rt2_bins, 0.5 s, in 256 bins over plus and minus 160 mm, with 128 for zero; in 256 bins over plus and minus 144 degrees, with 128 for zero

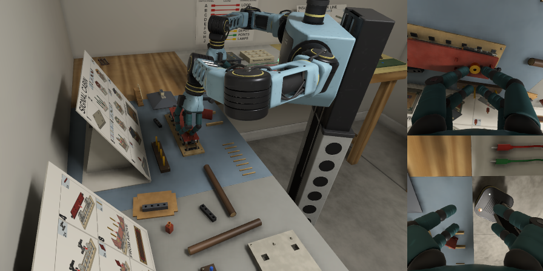R 364 -177 100, 0 0 -100, -89 -46 0, 57, tips 19 -37 119, 19 36 119, -19 36 119, -19 -36 119. L 423 207 70, 18 15 -97, -62 78 0, 19, tips 19 17 130, 19 -18 130, -19 -10 128, -19 11 128. Base. Camera 282 959 588, 8 -81 -58, -99 -13 4

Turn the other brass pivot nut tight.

0 128 128 128 128 128 128 126 128 128 128 128 128 128 128 128 128 128 128 128 116 132 128 128 128 176 204 128 129 129 128 127 129 128 124 130 128 132 130 128 128 128
